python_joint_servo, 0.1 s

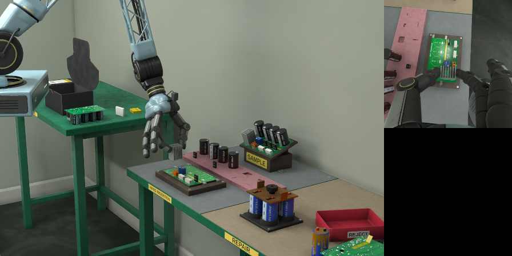R joints -21 39 -10 129 91 -25 70, 613 -20 118, 29 -46 -84, -85 -52 -2, 30, tips 0 -28 176, 30 97 176, 0 26 178, -30 95 176. Torso joints 592. Base. Camera 536 -2034 748, 6 96 -27, 100 -7 0
arm.servo_j([-0.374, 0.689, -0.174, 2.256, 1.587, -0.431, 1.215])
arm.gripper.move(0.030)
arm.move_thumb(0.000, -0.028, 0.176)
arm.move_index(0.030, 0.097, 0.176)
arm.move_middle(0.000, 0.026, 0.178)
arm.move_ring(-0.030, 0.095, 0.176)
torso.move(0.592)
base.move(0.000, 0.000, 0.000)

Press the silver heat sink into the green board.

arm.servo_j([-0.383, 0.727, -0.170, 2.252, 1.585, -0.439, 1.282])
arm.gripper.move(0.015)
arm.move_thumb(0.000, -0.015, 0.172)
arm.move_middle(0.000, 0.006, 0.171)
